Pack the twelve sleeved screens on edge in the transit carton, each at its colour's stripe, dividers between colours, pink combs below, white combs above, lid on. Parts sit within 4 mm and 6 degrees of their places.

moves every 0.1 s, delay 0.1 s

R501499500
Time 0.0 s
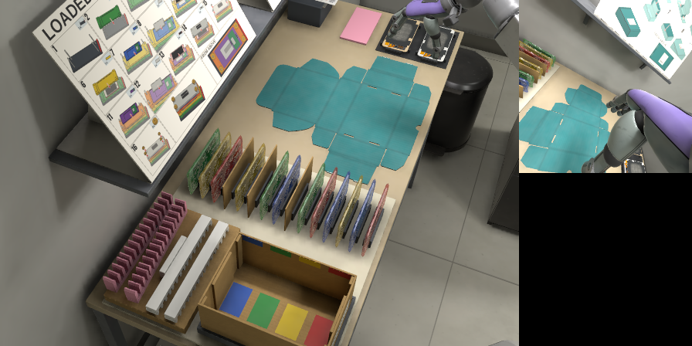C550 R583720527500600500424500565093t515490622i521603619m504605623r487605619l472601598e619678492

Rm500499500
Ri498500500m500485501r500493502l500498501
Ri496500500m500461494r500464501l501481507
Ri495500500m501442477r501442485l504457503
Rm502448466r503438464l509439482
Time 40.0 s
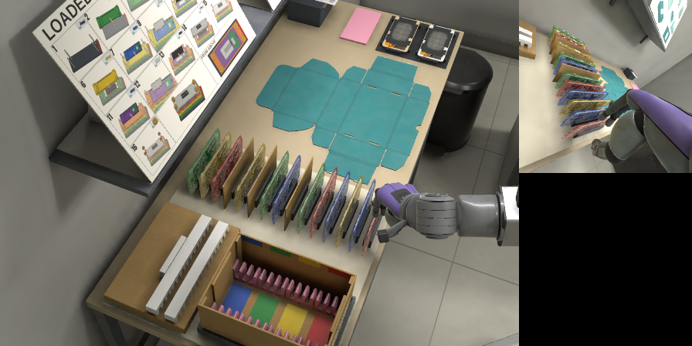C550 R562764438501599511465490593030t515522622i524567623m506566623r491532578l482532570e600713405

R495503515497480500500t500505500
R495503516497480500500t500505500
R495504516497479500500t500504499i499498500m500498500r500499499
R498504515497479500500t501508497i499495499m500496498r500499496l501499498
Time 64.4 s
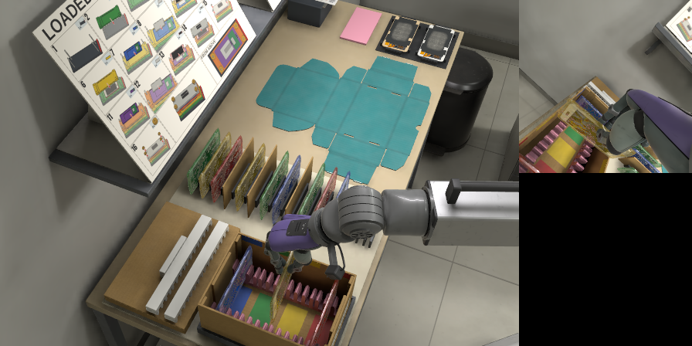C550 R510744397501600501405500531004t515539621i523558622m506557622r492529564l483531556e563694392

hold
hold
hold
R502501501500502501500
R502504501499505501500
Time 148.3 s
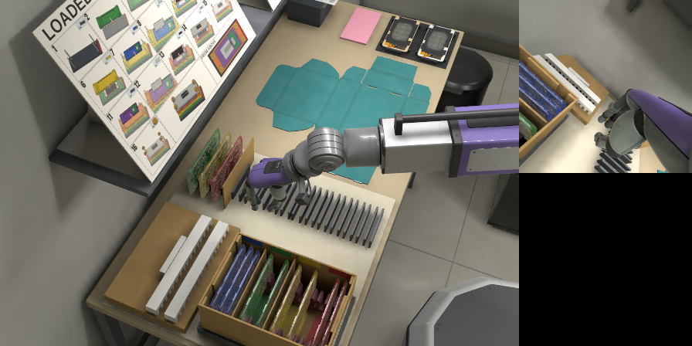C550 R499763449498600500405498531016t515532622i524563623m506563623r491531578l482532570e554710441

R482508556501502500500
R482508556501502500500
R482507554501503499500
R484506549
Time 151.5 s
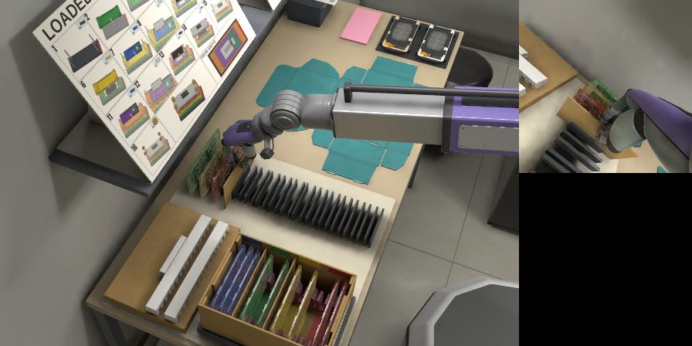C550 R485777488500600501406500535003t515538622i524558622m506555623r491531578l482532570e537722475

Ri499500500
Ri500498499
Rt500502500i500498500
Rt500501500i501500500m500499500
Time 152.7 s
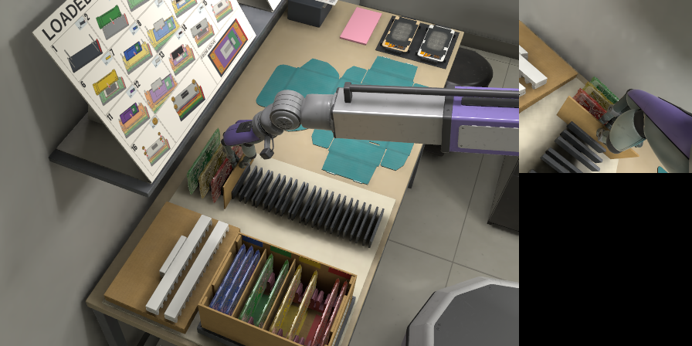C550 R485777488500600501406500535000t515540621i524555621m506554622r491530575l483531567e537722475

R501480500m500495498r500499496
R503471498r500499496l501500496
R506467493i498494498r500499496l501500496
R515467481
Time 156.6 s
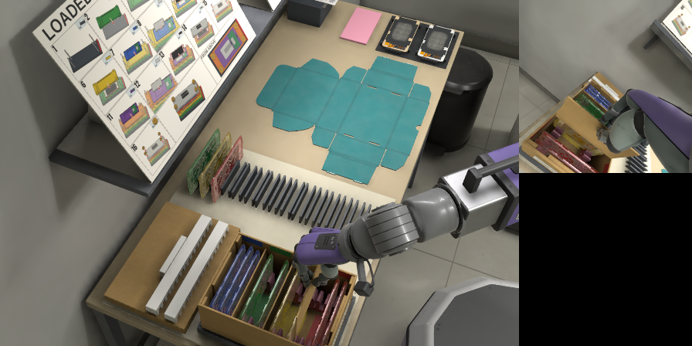C550 R522747392501600500407500536000t515541621i523554621m506554622r492528565l484531556e572697396

R501536501
R501532501
R501525501
R501520501
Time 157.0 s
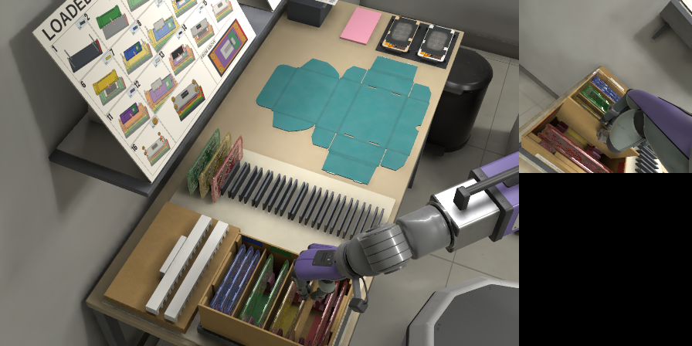C550 R522761392501600500407501537000t515541621i523554621m506554622r492528565l484531556e572708395

R501516501
R500509501
hold
hold
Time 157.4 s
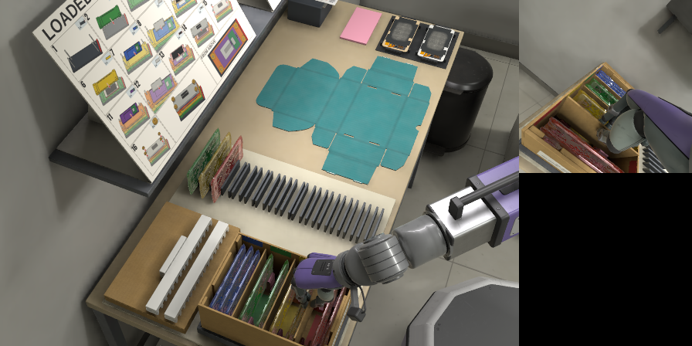C550 R522768392501600500407501537000t515541621i523554621m506554622r492528565l484531556e572713395

hold
R501500500t500505498i499497499m500498499
Rt500501500i500501500m500501500r500500501
Rt500499500r500500501
R501500501r500500499
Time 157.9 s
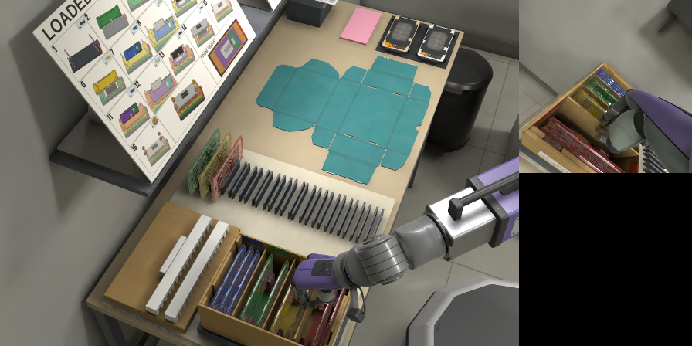C550 R522768392501600500407501537001t515540622i523556621m506555622r492528566l484531556e572714395

Rt500499500i500500501m500501500r500500499
R501499501500501500500t500499500i500501501
Rt500495500i500504501m500505500r499500500l500500501
Rt500494500i500506501m500506500r500500503l499500502
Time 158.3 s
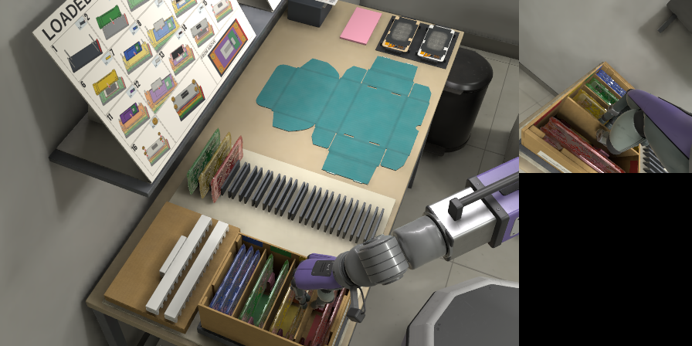C550 R522768392501600500407501537003t515538622i524557622m506556623r492528566l484531557e572714395

Rl499500509
Rt500497500m500503500r500502508l499500511
Rr500502507l500500506
R500495501i500501500m500502501r500501505
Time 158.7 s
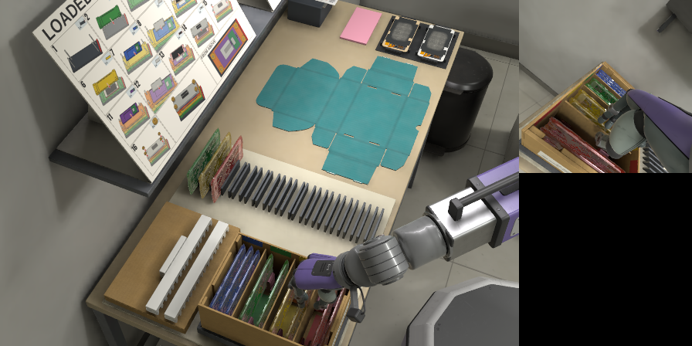C550 R522768392501600500407501538014t515533622i524562623m506561622r492529572l482531565e572714395

R500487501r500501503l500501502
R498480506r499501503l500501505
R495479514
R490485527l500501502
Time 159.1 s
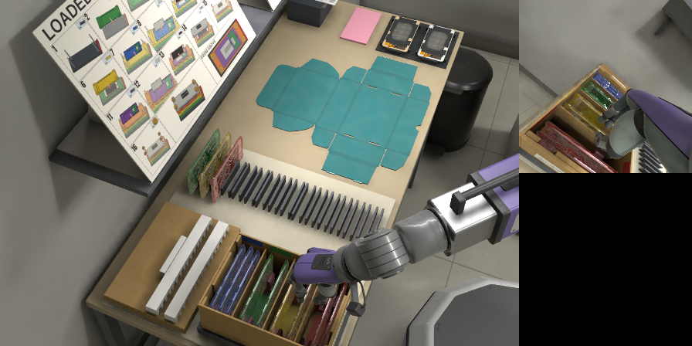C550 R521763393501600500407501537015t515532622i524563623m506563623r491531577l482532568e571710396

R483492539l500501502
R479498549
R478501553
R478501553l500500501
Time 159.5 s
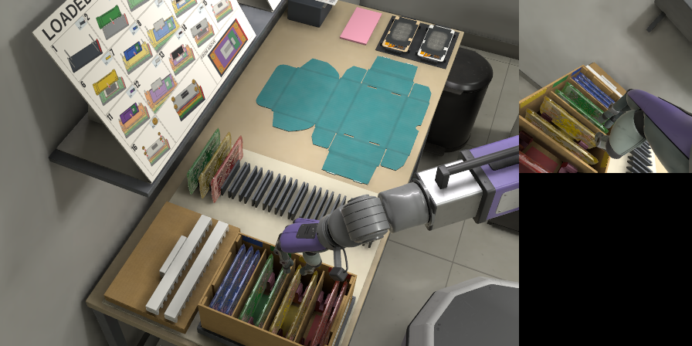C550 R514760409501600500407501537016t515532622i524563623m506563623r491531579l482532570e566707407

R478501553
R478501553
R479502553501499501500
R479504552
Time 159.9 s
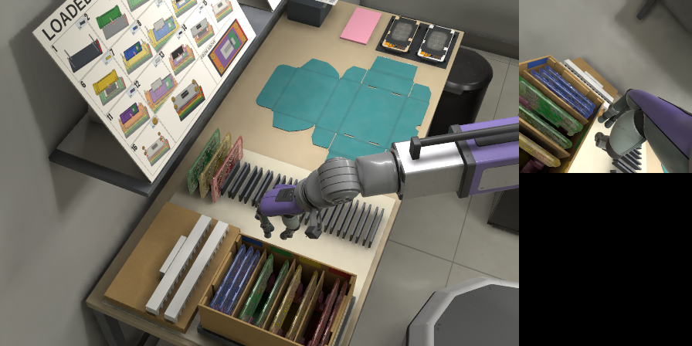C550 R505761430501600500407501537016t515532622i524563623m506563623r491531579l482532570e558708424

R478506552
R478506552
R479506552
R479506552500500501500
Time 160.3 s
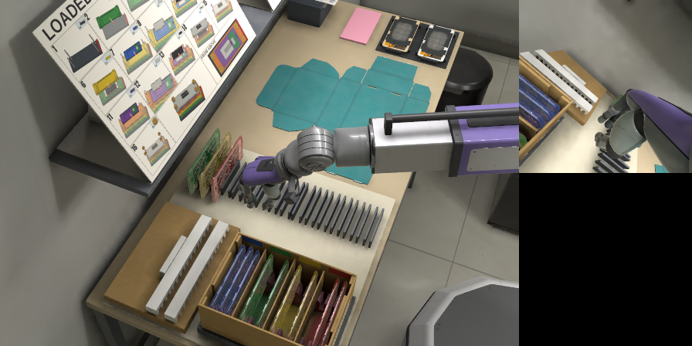C550 R496764451501600500407501536016t515532622i524563623m506563623r491531579l482532570e549710441

R479507551
R479506551
R479506552
R480506549
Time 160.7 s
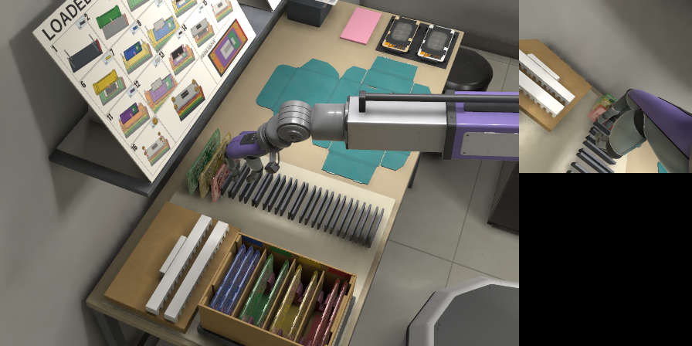C550 R487767471501600500407501536016t515532622i524563623m506563623r491531579l482532570e540713459

R482506543
R486504535
R490503527
R495501516
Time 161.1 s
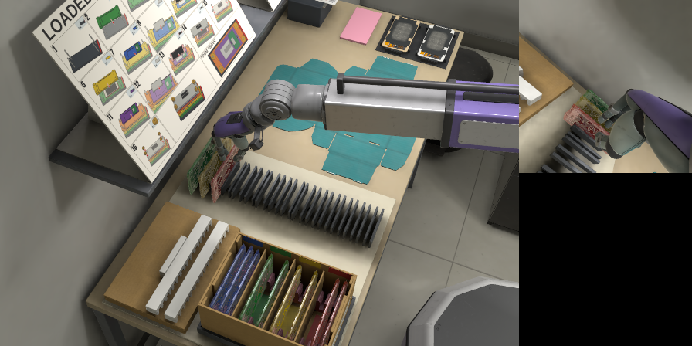C550 R480769488501600500407501536016t515532622i524563623m506563623r491531579l482532570e532715474

R498500508
hold
hold
hold
hold
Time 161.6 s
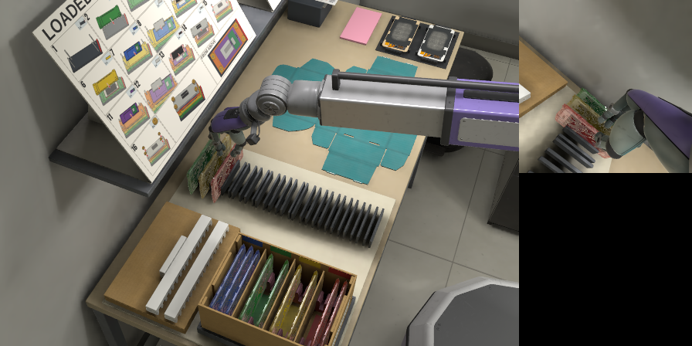C550 R478770491501600500407500536016t515532622i524563623m506563623r491531579l482532570e530716478

hold
R502498499
hold
R502498499
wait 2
R500505500500499501500
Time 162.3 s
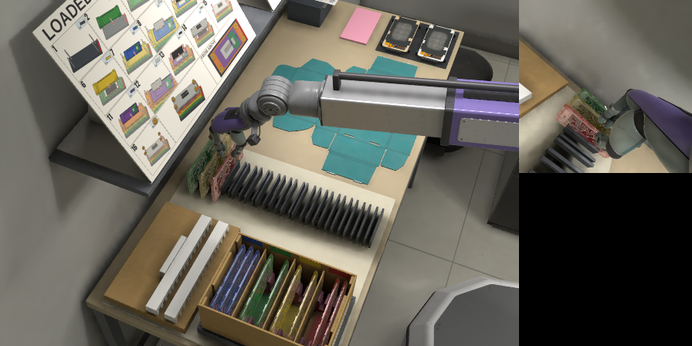C550 R479769490500600500407500536016t515532622i524563623m506563623r491531579l482532570e530716477

R500512500
R500516500
R500515500t500501500i500497499m500498499
R501510500t500504500i500494499m500494500
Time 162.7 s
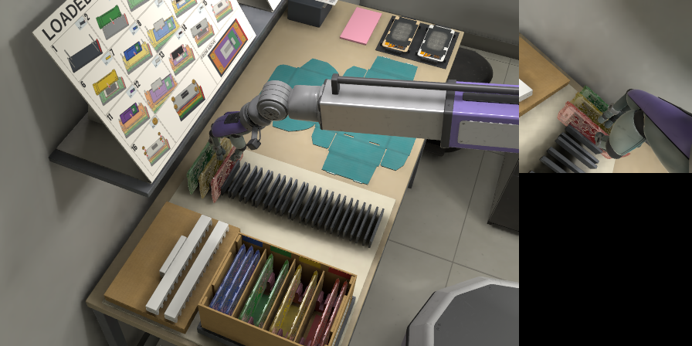C550 R478774490500600500407500535016t515532622i524563623m506563623r491531579l482532570e530720477

R501504501i500496499
Rt500504500i500503500m500496500
Rt500504500i500505501m500495500
Rt500504500m500494500
